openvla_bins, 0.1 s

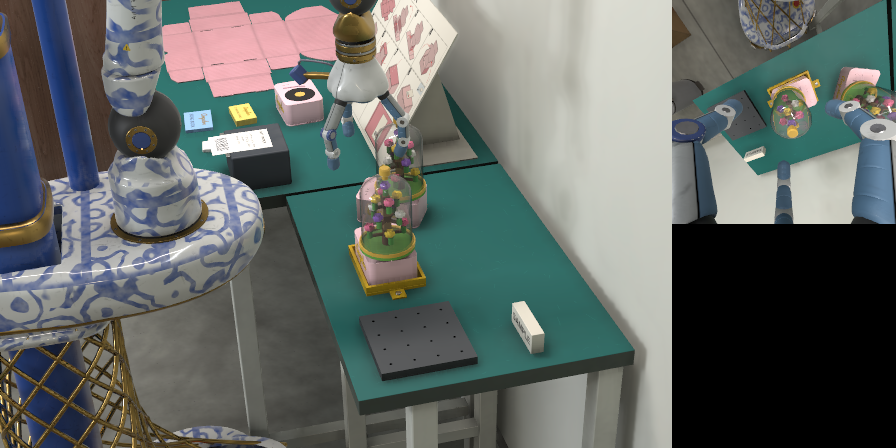R 38 -120 1719, 6 84 53, 68 -42 60, 103, tips 0 -60 147, 51 30 147, -52 30 147. Base. Camera 1053, -5 -85 -53

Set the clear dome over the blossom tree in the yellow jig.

117 125 123 128 128 128 186 128 128 128 128 128 128 128 128 128 128 128 128
